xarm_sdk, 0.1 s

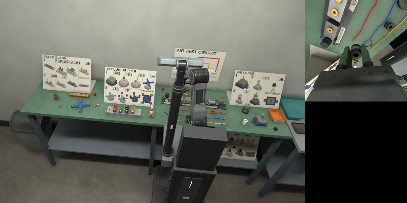R 432 104 151, 0 0 -100, -74 -67 1, 27. Base. Camera -927 255 1323, 73 3 -68, 9 -99 5
arm.set_servo_cartesian([432.4, 104.4, 150.8, 179.7, -0.1, -47.8])
arm.set_gripper_position(244)
base.move(0.0, 0.0, 0.0)

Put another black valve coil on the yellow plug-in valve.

arm.set_servo_cartesian([427.3, 164.3, 150.8, 180.2, 0.0, -39.8])
arm.set_gripper_position(163)
